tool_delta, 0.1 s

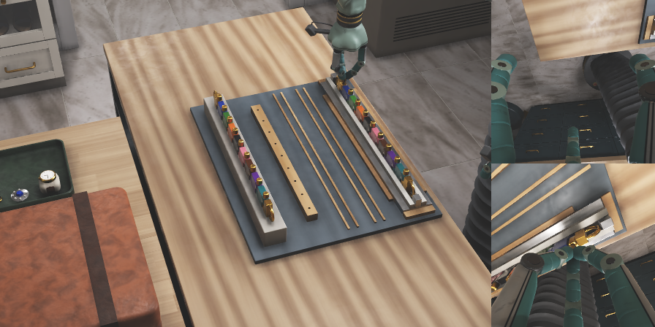R 227 1162 1601, 0 100 0, 68 0 74, 0, tips 0 -8 147, 7 4 147, -6 4 147. L 463 961 957, 0 100 0, -64 0 77, 142, tips 0 82 147, 71 -41 147, -71 -41 147. Base. Camera 2136, -1 67 74, 100 2 0

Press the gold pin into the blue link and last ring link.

R501501520500500500501t500508497i490494495m510494495 L500500500500500500500 B500500500
